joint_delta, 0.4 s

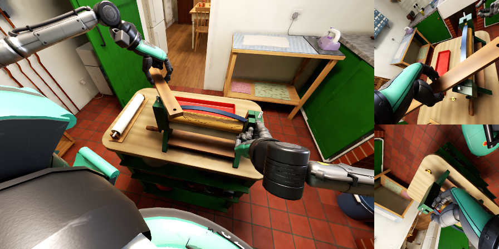R joints 91 32 -103 136 31 -82 -84, 406 12 243, 95 30 -8, -8 -2 -100, 16, tips 15 32 125, 24 62 125, 6 63 125, -10 40 66, -21 39 60. L joints 90 94 -79 113 103 -65 -19, 416 374 283, -2 4 -100, -81 58 4, 34, tips 14 -22 124, 23 -71 125, 6 -71 126, -10 -43 56, -22 -42 51. Torso joints 355. Base. Head 32 47. Camera 81 42 560, 55 36 -75, 52 -85 -2

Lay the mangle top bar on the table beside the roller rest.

R463301522396509419555501t500500500i501500500r500500500l501500500 L467454487241686358016485t503465487i498518495m499518493r500500500l501500500 B500500500
